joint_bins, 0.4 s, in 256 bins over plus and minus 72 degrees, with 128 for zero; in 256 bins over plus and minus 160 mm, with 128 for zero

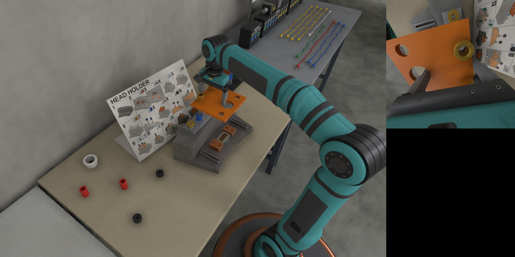R joints -13 -8 101 0 86 69, 567 113 244, 1 0 -100, 83 55 1, 97. Base. Camera -211 488 949, 65 -24 -72, -35 -94 1

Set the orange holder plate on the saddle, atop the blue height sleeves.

128 129 130 127 126 128 202 128 128 128
